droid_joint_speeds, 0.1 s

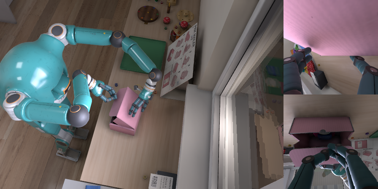R joints 123 34 -92 130 53 -92 36, 434 25 964, 72 5 -69, -4 100 3, 0, tips 0 1 141, 12 0 145, -12 1 144. L joints 104 39 -82 54 138 -73 -89, 582 -4 926, -23 -63 -74, 36 65 -67, 100, tips 0 59 145, 12 -58 147, -12 -58 147. Torso joints 434. Base. Camera 725 -656 2234, -10 50 -86, 97 24 3

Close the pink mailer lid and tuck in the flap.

[-0.09, 0.04, -0.02, -0.14, 0.03, 0.17, -0.15, 1.00, 0.000, 0.000, 0.000, 0.000, 0.000, 0.000, 0.000, 0.000, 0.000, -0.01, -0.01, 0.03, 0.01, -0.04, -0.06, -0.15, 0.21, 0.000, 0.000, 0.000, 0.000, 0.000, 0.000, 0.000, 0.000, 0.000, 0.000, 0.000, 0.000, 0.00]
